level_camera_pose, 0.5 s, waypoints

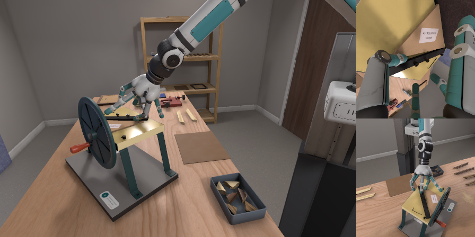R -172 261 680, -59 78 21, -42 -52 74, 73, tips 0 -43 146, 112 -36 130, 26 37 147, -27 37 147, -113 -37 129. Camera 498, -1 41 91, 100 1 0
R457565420441578521458448574073t500500500i500500500m500500500r500500500l500500500

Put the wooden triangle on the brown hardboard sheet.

R456565420440579510444449566077t500495501i501500499
